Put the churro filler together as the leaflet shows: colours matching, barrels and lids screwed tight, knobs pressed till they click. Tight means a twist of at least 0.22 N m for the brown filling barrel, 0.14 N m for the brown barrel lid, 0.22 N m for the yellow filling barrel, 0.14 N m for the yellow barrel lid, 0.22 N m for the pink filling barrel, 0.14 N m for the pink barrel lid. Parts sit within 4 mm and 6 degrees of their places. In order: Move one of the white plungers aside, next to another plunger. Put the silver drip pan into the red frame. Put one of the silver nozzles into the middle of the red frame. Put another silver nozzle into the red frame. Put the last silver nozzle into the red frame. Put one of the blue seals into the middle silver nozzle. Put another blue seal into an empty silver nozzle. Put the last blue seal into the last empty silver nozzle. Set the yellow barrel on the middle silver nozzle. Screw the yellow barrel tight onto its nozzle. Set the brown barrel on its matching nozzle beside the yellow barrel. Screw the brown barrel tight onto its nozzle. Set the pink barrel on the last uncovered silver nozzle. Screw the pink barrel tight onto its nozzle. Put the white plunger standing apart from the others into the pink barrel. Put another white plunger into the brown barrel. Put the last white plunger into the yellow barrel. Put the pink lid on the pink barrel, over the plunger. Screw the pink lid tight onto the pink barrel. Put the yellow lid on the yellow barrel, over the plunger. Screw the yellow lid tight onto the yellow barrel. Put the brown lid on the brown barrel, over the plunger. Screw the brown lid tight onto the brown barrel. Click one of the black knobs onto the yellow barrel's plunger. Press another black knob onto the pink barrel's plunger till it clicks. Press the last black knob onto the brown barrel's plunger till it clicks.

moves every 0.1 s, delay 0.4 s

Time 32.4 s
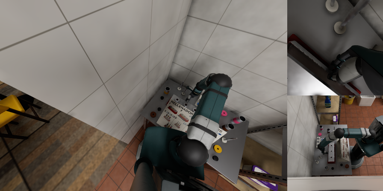C559 R608721356455565439541576550005t514535625i524555625m506555625e592598322

R496502495492500505500i500501500
R496501495494501503500t501500500
R497501496495501502500
R498501497496500502500
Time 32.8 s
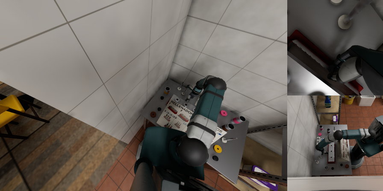C559 R606721354449551430534586538005t514536625i524556625m506556625e593607324

R498501497497500502500
R498501498497500502500
R498501497
R499501498498500501500
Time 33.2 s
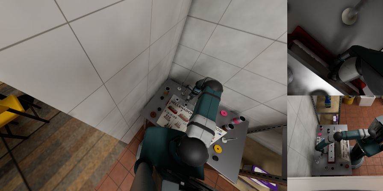C559 R605722352447544427531590531006t515536625i524557625m506557625e593611324

hold
R499500499499500501500
R500500500
R503499504501500499500m501500501
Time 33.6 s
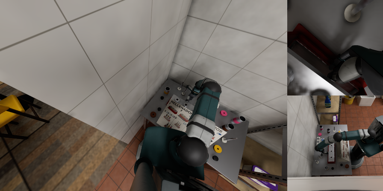C559 R604722351446540426529591528006t515536625i524557625m506557625e593614324

R507497509503500498500
R510495513505500498500
R511495514505500497500
R510496513505500497500
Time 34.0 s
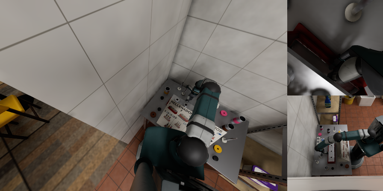C559 R604722352446539425528592528006t515536625i524557625m506557625e593614324

R508496510504500498500
R505497506
R502499502
hold
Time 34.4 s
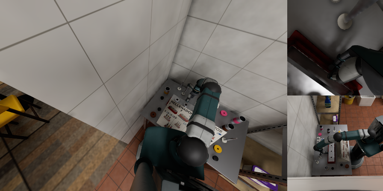C559 R608720357448547429532588534006t515536625i524557625m507557626e593614324

hold
R502492502504500498500
R503485505507499496500
R504481506508499495500
R504484505507500496500
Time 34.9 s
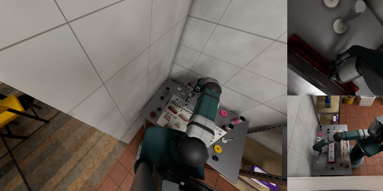C559 R610720359448548429533588536006t515536625i524557625m507557626e593614324

R503489503505500497500
hold
hold
hold
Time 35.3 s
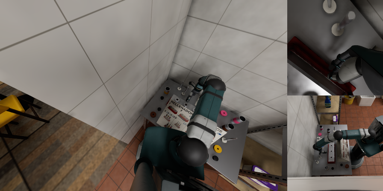C559 R611714361451557434537582544006t515536625i524557625m507557626e593602323

hold
R500500500t500495501i500507502m499497497
Rt499481503i499523504m498488485
Rt499464501i496537501m498484466
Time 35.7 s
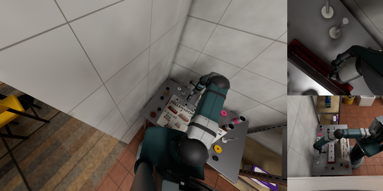C559 R612713361453560435538580546006t515536625i524557625m507557626e593600323

Rt500459497i493538496m500491457
Rt501469496i494526495m501500466
Ri495513496
hold
hold
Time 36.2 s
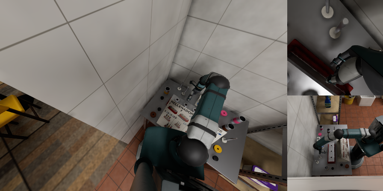C559 R612713361453560435538580546029t514518628i523579629m505544608e593600323

hold
hold
hold
hold
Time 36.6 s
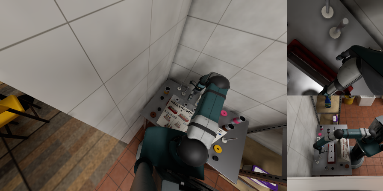C559 R612713361453560435538580546070t515488623i516603625m506544574e593600323

R507493500503501498500t500513501i500492500
R516484499506502496500t500517500i500489500
R528476498511504493500t500515498i500489499
R537473497515505490500t500511492i500489489
R544474497518505488500t500512484i500488482
R549479497519505485500t501510490i500493491
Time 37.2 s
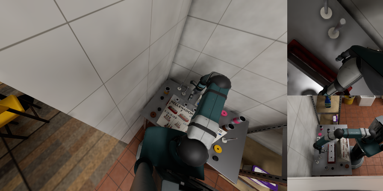C559 R614711361453562438540578548061t516495624i516597626m506544574e593599322

R552487496519506484500t499503499i500498500m500500499
R553494496519506483500t499502496i500499497m500499500
R552501496519505482500t499500498i500498497
R550508496518504481500t500501494i500499494m500500501
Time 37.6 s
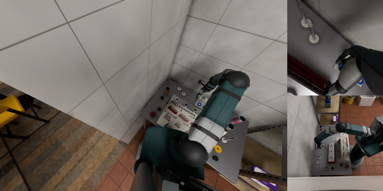C559 R630701361460580456554559560034t516513613i516579612m506544574e597584314

R544518496515503483500t500499500i500501500m500501500
R536526497512503486500t500500498i500500498
R525527497508502490500t500501500i500499500m500500499
R516522498505501493500t500500499i500501500m500499500
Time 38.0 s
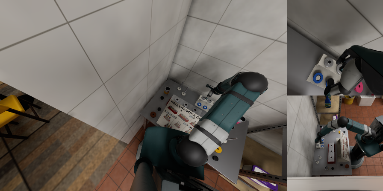C559 R652700361480596482570527566030t515516609i516578610m506543574e602577306

R508513499t500502500i500499500
R502506499t501504499i501496499m500500497
Rm500500497
Rt501503498i501497498m500500497
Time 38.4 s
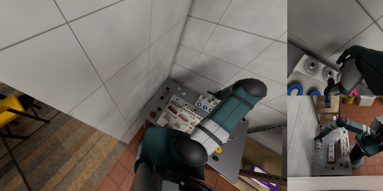C559 R666710360498600498575503566030t515516608i516578608m506544574e608586304

Rt500497500i499503500m500500503
hold
hold
hold
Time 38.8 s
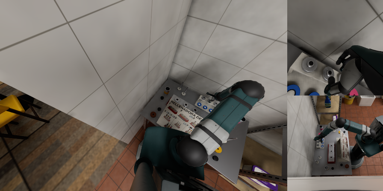C559 R667711360499600499575502566024t516520607i517574607m506543571e609587305

R500508500
R500516500
R500520500
R500517501
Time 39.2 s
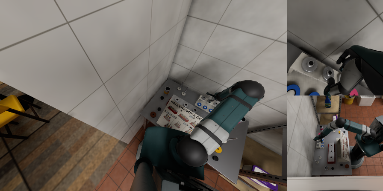C559 R667712360499600498575502566029t516517607i516577608m506543574e609587305

R500511500
hold
hold
hold
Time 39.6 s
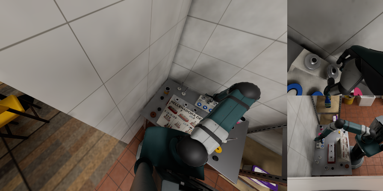C559 R667718360498600498575502566029t516516607i516577608m506543574e610592305

Rt501506499i501495500
hold
Ri501495500
Ri500495500
Rt500499500i500499500
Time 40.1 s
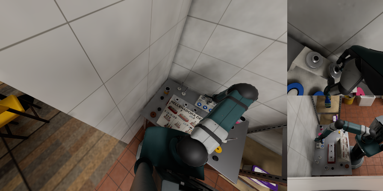C559 R667720360499600498575502566029t516516607i516577608m506543574e611594306

Rt499499500i500498499m500500499
Rt500502499i501497498m500500497
hold
R499495500t500505499i500496499m500500497
R499486500i500495499m500500497
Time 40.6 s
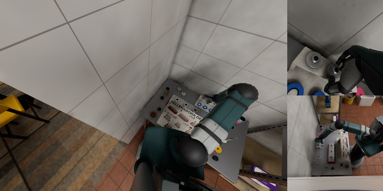C559 R667719360499600498575502566022t517521606i517572608m506543574e611594306

R500476500m500500497
R500470500m500500497
R496467499m500500497
R489465498500499500500
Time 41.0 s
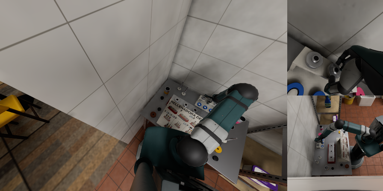C559 R667718360499600498575502566021t517522606i517571607m506543571e610592305

R479465496500498500500m500500497
R468468493500497501500
R458474490499496501500m500500497
R453481489499495501500
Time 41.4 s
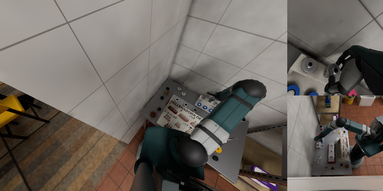C559 R666706360499600499575502566021t517522607i517571608m506544567e607581303

R449486489499495502500m500501498
R448489489499494502500
R447491489499493501500
R447493489499493501500
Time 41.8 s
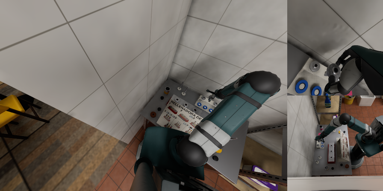C559 R652694357499600499572502570021t517522607i517571608m506544564e598566300

R447494489498493502500
R447496490498492502500
R449500490499492501500
R452504491499492501500
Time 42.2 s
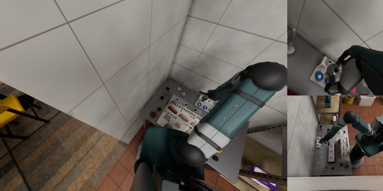C559 R633690352498600498566503575021t517522607i517571608m506545562e591558299

R460506492499493501500
R470508495499495501500
R481507497499497501500
hold
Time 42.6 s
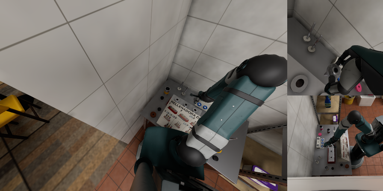C559 R613688347497600496558505581021t517522607i517571608m506545562e582552298

R497501501
hold
hold
hold
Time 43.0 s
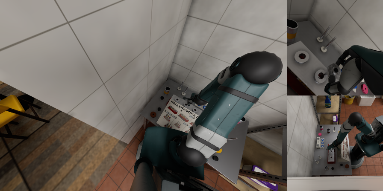C559 R600691345497600494551506586021t517522607i517571608m506545562e578552300

R498505499
R497512499500499500500
R498518499
R500520500
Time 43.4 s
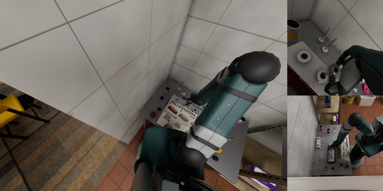C559 R599691345496600494551507586021t517522607i517571608m506545562e578552301

R501521500
R501520500
R501518500
R500514500
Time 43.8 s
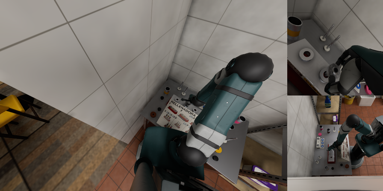C559 R598697344497600494550507586021t517522607i517571608m506545562e579555304

R500508500501500500500
hold
hold
R500500500500500500500
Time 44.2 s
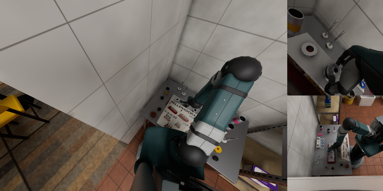C559 R599705344497600494550507586021t517522607i517571608m506545562e582562309

Rt501503499i501497499
Rt500501500i500499500
Rt500499500i500501500
Rt499496500i499503500
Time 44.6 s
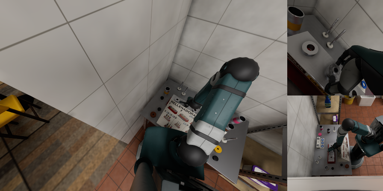C559 R599706345497600494551506586021t516522607i517571608m506545562e583564311

Rt499495501i499505500
Rt499495501i499506500m500499505
Rt500497500m500498507
Ri500502500m500499509
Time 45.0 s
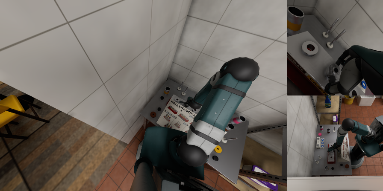C559 R599706345497600494551506586022t516521607i517572608m506545562e583564311

Rm500500506
Rm500501504
Rm500501502
Rm500500502
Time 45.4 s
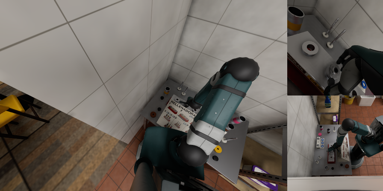C559 R599706345497600494550506586030t516516607i516578608m506543569e583564311

Rm500500501
R500499500
R502490500
R506483500500501500500
R522486502500505500500
R539495503501508500500
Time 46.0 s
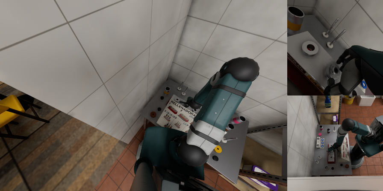C559 R599706345497600494550506586030t516516607i516578608m506543574e583564310

R551502505501510500500
R556505504501510499500
R557506504501510499500
R557507503501509499500
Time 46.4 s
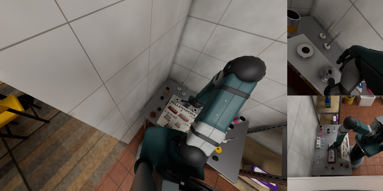C559 R605701345497600495554506584030t516516607i516578608m506543574e586561306

R556507504501508499500
R556506503501508499500
R555506503501507499500
R553507503501506499500
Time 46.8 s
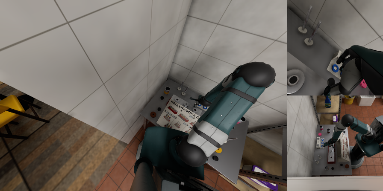C559 R627703348496600497566505575030t516516607i516578608m506543574e595567304

R552508503501506499500
R551509503501506499500
R548509503501505498500
R544509503501504498500
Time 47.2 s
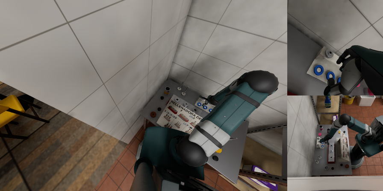C559 R649706349497600497574504567030t516516607i516578608m506543574e604575302

R536507502501503499500
R527505502501502499500
R515502500
hold
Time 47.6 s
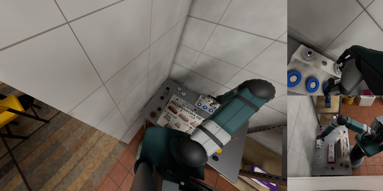C559 R669710351498600499579503561030t516516607i516578608m506543574e612585300

R500500500500500500500
R500500500
R500500500
R500501500
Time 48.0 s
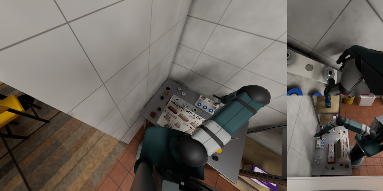C559 R679712352499600499581502559030t516516607i516578608m506543574e614590300

R499507501
R499515501
R499519500
R500518500
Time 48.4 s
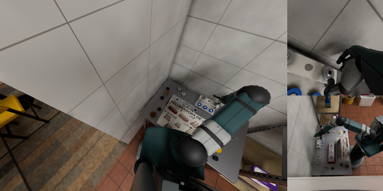C559 R679712352498600499581502559030t516516607i516578608m506543574e614590300

R500511500
hold
hold
hold
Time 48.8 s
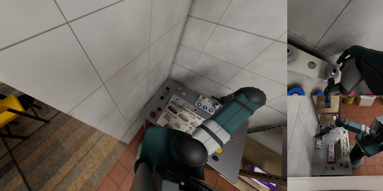C559 R679718352498600499581502559030t516516607i516578608m506543574e615594300

Rt501505500i501496500
hold
Ri501495500
Rt500503500i500495500
Ri500495500
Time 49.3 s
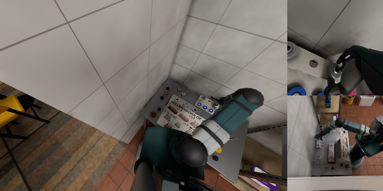C559 R679719352498600499581502559030t516516607i516578608m506543574e615596301

Rt500502500i499500500
Rt500499499i500499499
Rt500501498i501496498m500500497
R500495500t500502499
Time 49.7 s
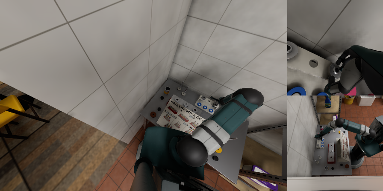C559 R679719352498600499581502559022t516521607i517572608m506543574e615596301

R500485500t501504499i501495499m500500497
R499474500m500500497
R499467500t500504499i500495499m500500497
R494464498m500500497
R487462495500499500500m500500497
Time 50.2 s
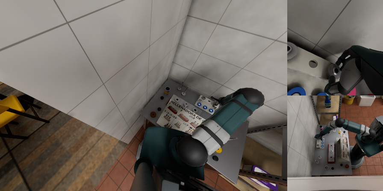C559 R679718352498600499581502559021t516521606i517571607m506544571e615596301

R475463492500498500500
R463468487499498501500m500500497
R454476484499497502500
R449482483499496502500m500501497
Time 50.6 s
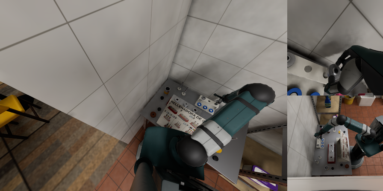C559 R677705351499600499580502559021t517521607i517571608m506544568e612585299

R446487483499496502500
R445489482499496502500
R445492482499495502500
R446494482498495501500
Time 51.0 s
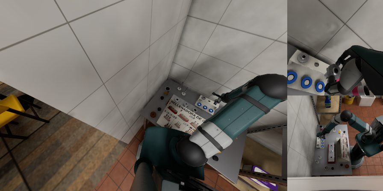C559 R659692345498600498578502563021t517521607i517571608m506544564e602565295

R448498483499494501500
R450502484499495502500
R457506487499495502500
R468508491499496501500
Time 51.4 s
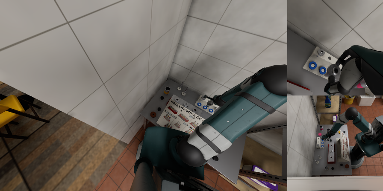C559 R636688337497600497573504568021t517521607i517571608m506545563e593554292

R480508495499497501500
hold
hold
hold
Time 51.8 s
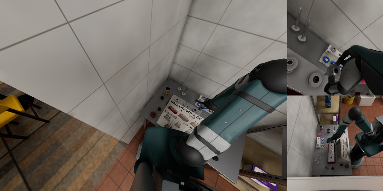C559 R619690331496600496569506573021t517521607i517571608m506545563e588551292

hold
hold
R499506501
R499513502
R499518502
